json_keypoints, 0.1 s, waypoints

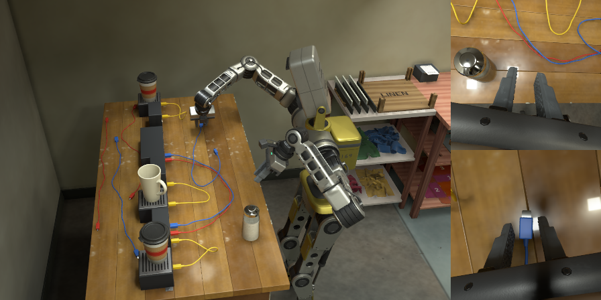R 487 -313 1115, 2 -42 -91, -100 -4 -1, 32. L 344 297 1301, 57 -9 -82, -17 -99 0, 24. Base. Camera 633 1548 2411, -11 -78 -61, -99 14 0
{"right": {"points": [484.4, -262.1, 1223.9, 513.1, -311.9, 1115.3, 460.8, -313.9, 1115.1]}, "left": {"points": [276.2, 308.6, 1398.8, 340.4, 275.6, 1300.5, 347.9, 318.9, 1300.7]}, "base": [0.0, 0.0, 0.000]}

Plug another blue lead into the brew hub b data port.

{"right": {"points": [484.7, -261.9, 1223.3, 497.4, -312.2, 1114.6, 477.1, -313.0, 1114.5]}, "left": {"points": [276.6, 307.2, 1399.1, 340.8, 274.6, 1300.6, 348.2, 318.0, 1300.9]}, "base": [0.0, 0.0, -0.001]}
